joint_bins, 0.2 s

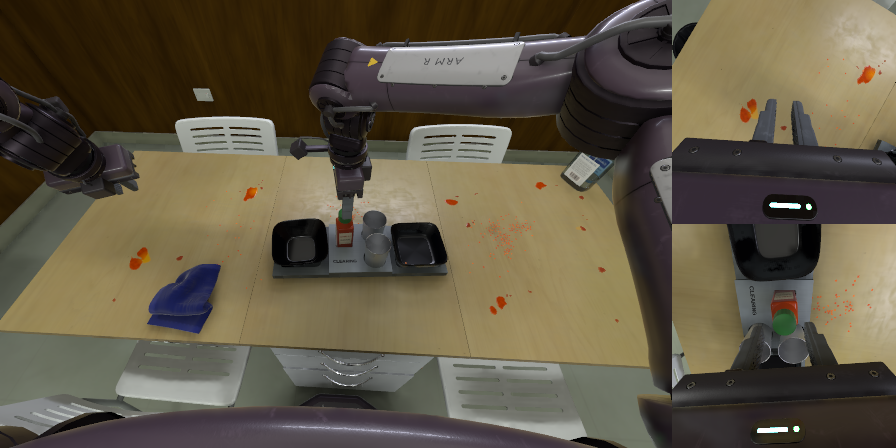R joints 112 3 -116 74 -72 28 62, 535 3 164, -1 0 -100, 99 15 -1, 46. L joints 98 81 -85 110 -82 -19 140, 512 443 220, 45 22 -86, 42 -91 -1, 17. Torso joints 658. Base. Camera 131 6 612, 61 2 -79, 4 -100 0

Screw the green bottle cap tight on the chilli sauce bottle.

151 132 126 148 131 144 141 107 128 128 128 128 128 128 128 39 128 128 128 128
